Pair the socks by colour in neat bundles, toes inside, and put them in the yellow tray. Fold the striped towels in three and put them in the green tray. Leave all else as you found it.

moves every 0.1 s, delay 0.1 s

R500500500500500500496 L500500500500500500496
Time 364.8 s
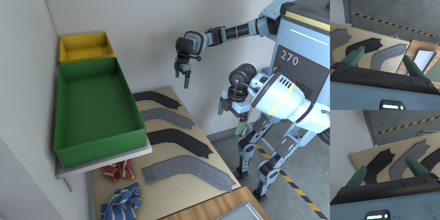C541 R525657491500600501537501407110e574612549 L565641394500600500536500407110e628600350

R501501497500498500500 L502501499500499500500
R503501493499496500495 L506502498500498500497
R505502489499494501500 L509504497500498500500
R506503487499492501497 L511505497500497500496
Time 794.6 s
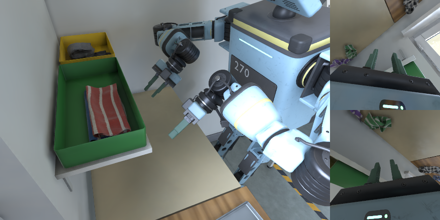C541 R485624412434571474573552455028e499596499 L507622356433569473476446420039e582590303

R499535503489513493500 L502530497508492503500
R498532503489512493500 L502526497508492503504
R498532503490511494500 L501524497508491503500
R498530503491511495500 L501521497508491503500
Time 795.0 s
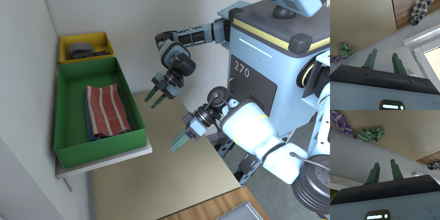C541 R485639413437574475567535434031e502607502 L508635354433569473490456411043e585599303

R497530503491509495500 L501518497508492503500
R496529502490507496500 L501515496508493503503
R493529501491506496500e508513510 L501512497508495505500e510507497
R491528500491506496500 L501510498508497506500
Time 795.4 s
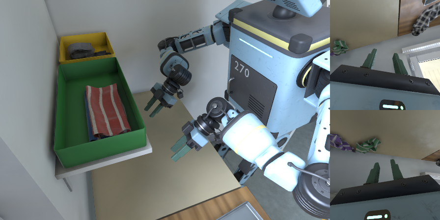C541 R483652414439575473560520422031e506614505 L508642353433569474503467406046e589604302

R489526500492506496500 L501508498509497506500
R487524500492505497500 L501508498509497507500
R486522501492505497500 L500507498509497507500
R484520501492505496500 L501507498509497507503
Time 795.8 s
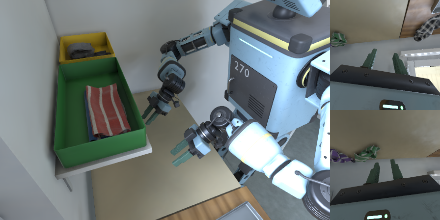C541 R478664414441575469553506416031e510620508 L509646352427565479510480403046e596608301

R480518500497498495500 L501506498509497506500
R475518500502490494500 L501505498508498506500
R470516500504487494500e491485497 L500504498506498505500
R469515500504487494500e490485493 L501504499505498504500
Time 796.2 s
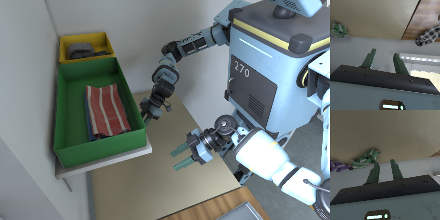C541 R468672414450579464559500419031e509617508 L509649351421560484515494401049e602611300

R473510500503490496500e492489492 L501502499504499503500
R482507500502493497500 L500502500503500502500
R491502500 L500501500
R497500500
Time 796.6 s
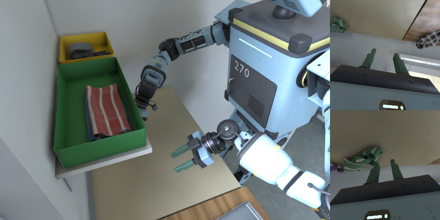C541 R458676414459583461569500428031e506614505 L509650351419557486517500401049e604612299

hold
hold
R498502496500495500500
R495504491501491499497
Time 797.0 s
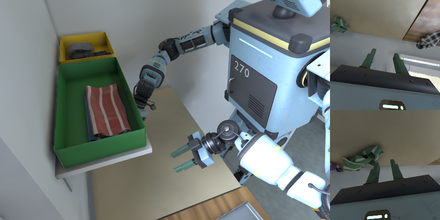C541 R457677413461583460571500430031e506614505 L509650351419557486517500401049e604612299

R493506488502488499500
R492507488502486499500
R492508487501484498500
R491507488501484499500
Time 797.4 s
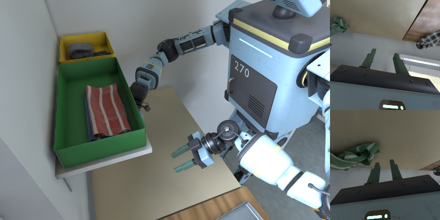C541 R454680408471585455584500446028e504613498 L509650351419557486517500401049e604612299

R492508490501485499500
R493509492501486499500
R492509494501488500500
R493510496500489500497
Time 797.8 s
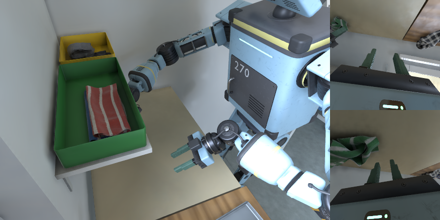C541 R450683404482586452593499464028e504614489 L509650351419557486517500401049e604612299

R493511498500489500497
R493511499500490501500
R495509499500493501500
R497506499500495500500
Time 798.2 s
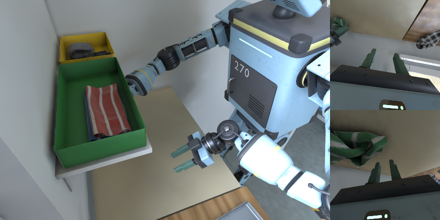C541 R447688403489586449598500478025e506616482 L509650351419557486517500401049e604612299

hold
R500501500
hold
hold
R497501502501503500500
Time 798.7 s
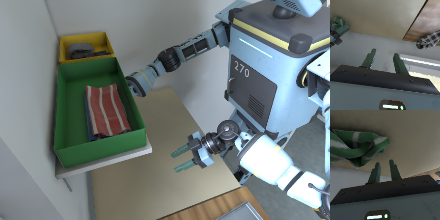C541 R447689403490586449598499480025e506616480 L509650351419557486517500401049e604612299

R494503504501506500500
R493504505501508500500
R494505506501508500500
R496505506501507500500
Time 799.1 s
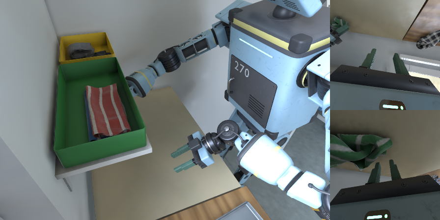C541 R445690404486586452596500471025e506616480 L509650351419557486517500401049e604612299

R497507507500505500500
R497507508500504500500
R498507508500504500500
R499506506e499499503
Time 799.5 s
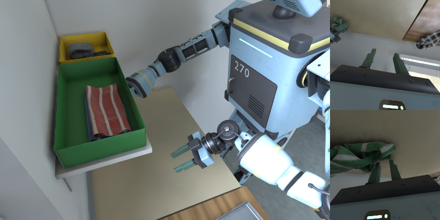C541 R443693408482586453593500464025e506618482 L509650351419557486517500401049e604612299

R499505504500501500500
R498501502500501500500
hold
hold
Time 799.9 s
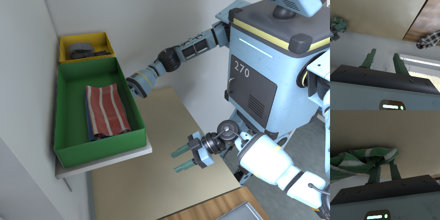C541 R443694409481586453593500462025e506617482 L509650351419557486517500401049e604612299

hold
R501502500
hold
R500502500
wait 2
R500503500
R500504500
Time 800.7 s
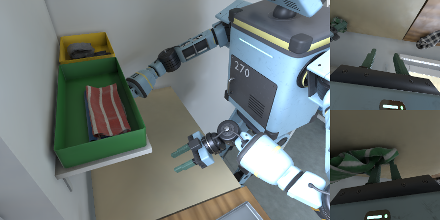C541 R443694409481586453593500462025e506617482 L509650351419557486517500401049e604612299

hold
R501504500
hold
hold
hold
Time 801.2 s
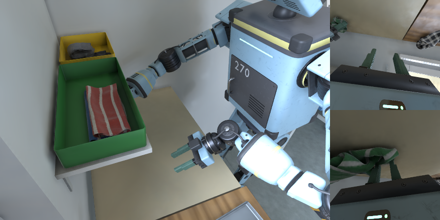C541 R443694409481586453592500462025e506617482 L509650351419557486517500401049e604612299

R502504500501500499496
R503504499
R503504499500500499490
R503504499500500500495
R503504500500500500497
